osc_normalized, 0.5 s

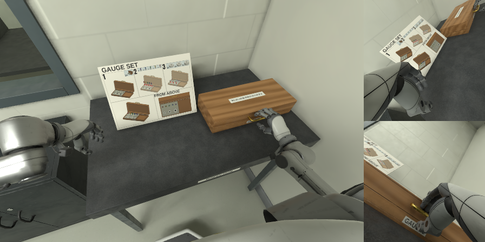R 505 -534 59, 81 0 -59, 59 0 81, 32, tips 14 26 135, 25 75 135, 6 74 135, -12 75 131. L 527 178 152, -1 0 -100, -82 57 0, 36, tips 14 -24 134, 25 -77 135, 6 -77 136, -11 -77 131. Base. Head -18 50. Camera 127 -24 670, 61 -20 -77, -31 -95 0

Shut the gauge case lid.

[-0.102, 0.007, 0.094, -0.002, 0.016, 0.007, 0.40, -0.002, -0.004, 0.000, 0.000, 0.010, 0.000, 0.000, 0.010, 0.000, 0.000, 0.010, 0.000, 0.000, 0.000, 0.000, 0.000, 0.000, 0.000, 0.31, 0.000, 0.000, 0.000, 0.000, 0.000, 0.000, 0.000, 0.000, 0.000, 0.000, 0.000, 0.000, 0.000, 0.000, 0.000, 0.000, 0.000]
